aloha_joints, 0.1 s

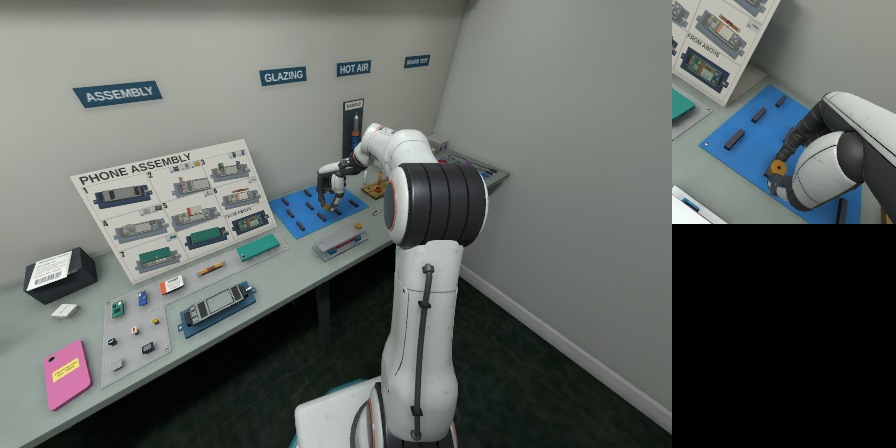R joints 17 20 86 21 67 -76, 689 -38 81, -8 18 -98, 89 45 1, 8, tips 21 46 176, 23 87 178, 9 64 89, -14 61 80, -31 59 72. Torso joints 329. Camera 23 131 581, 73 -22 -65, -29 -96 0
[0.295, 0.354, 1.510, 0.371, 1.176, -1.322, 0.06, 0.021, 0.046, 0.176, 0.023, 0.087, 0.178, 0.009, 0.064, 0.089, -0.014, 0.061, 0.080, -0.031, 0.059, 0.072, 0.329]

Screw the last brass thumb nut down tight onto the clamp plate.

[0.304, 0.303, 1.582, 0.354, 1.316, -1.526, 0.00, 0.022, 0.057, 0.173, 0.024, 0.076, 0.175, 0.009, 0.064, 0.089, -0.015, 0.060, 0.080, -0.030, 0.059, 0.073, 0.329]
